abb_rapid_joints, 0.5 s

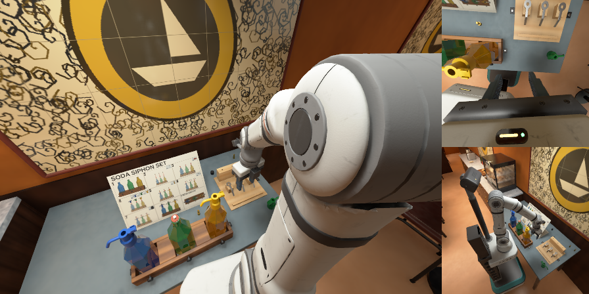R joints 15 -4 138 0 46 -32, 354 -76 1056, 1 0 -100, 30 -95 0, 54. Torso joints 538. Base. Camera 5 127 1578, 73 -21 -65, -28 -96 0
MoveAbsJ [14.8,-4.0,138.0,0.4,45.7,-32.3], vmax, fine, tool0;
g_MoveTo 53.7;
Set_torso [537.7];
Set_base [0.0,0.0,0.0];

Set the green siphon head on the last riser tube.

MoveAbsJ [29.4,13.2,136.1,0.2,30.4,-2.9], vmax, fine, tool0;
Set_base [-0.1,0.0,0.0];
